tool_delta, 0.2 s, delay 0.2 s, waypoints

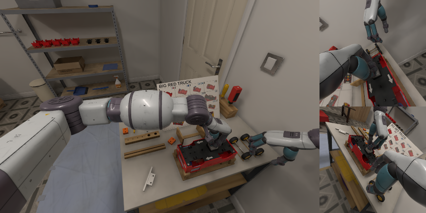R 436 506 271, 1 100 0, -74 0 67, 56, tips 22 20 153, 33 96 155, 9 96 154. L 252 519 341, 4 100 0, -96 4 -28, 0, tips 21 -50 153, 33 -63 154, 9 -63 154. Base. Camera 664, 0 65 76, 100 0 0

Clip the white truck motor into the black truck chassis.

R488509505500500500504t500496500i500503500m501504500 L500501501499499499501t500497499i500499500m500499500 B500500500
